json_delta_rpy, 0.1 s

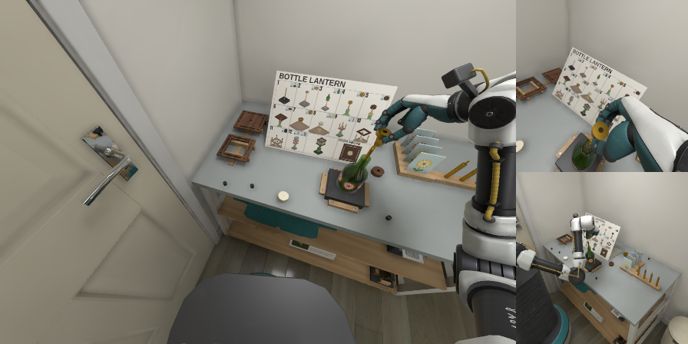R 518 -297 994, 0 34 -94, 100 1 0, 26, tips 15 26 124, 24 67 125, 6 68 125, -10 43 56, -22 42 51. Base. Head 4 46. Camera 138 2 1320, 59 5 -81, 7 -100 -1

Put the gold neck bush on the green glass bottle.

{"arm": {"position": {"x": 0.1, "y": 1.0, "z": -1.3}, "grip": 0.11}}
